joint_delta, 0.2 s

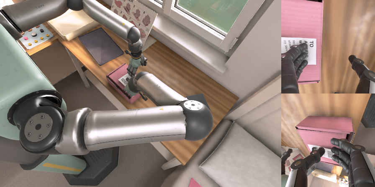R joints 100 44 -129 124 -31 -18 -26, 465 -101 906, 26 39 -88, -96 -1 -28, 14, tips 0 -17 145, 23 15 146, 0 15 147, -23 15 146. L joints 95 0 -122 73 -59 7 -14, 594 -12 882, 13 0 -99, 99 0 13, 101, tips 0 59 145, 23 -56 147, 0 -59 147, -23 -58 147. Torso joints 783. Base. Camera 148 -462 1696, 36 33 -87, 72 -69 3

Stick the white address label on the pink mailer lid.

R445522533469505520452500t500500500i500500500m500500500r500500500 L496504499507508487505498i500499500m500502500r500500500 T502 B500500500
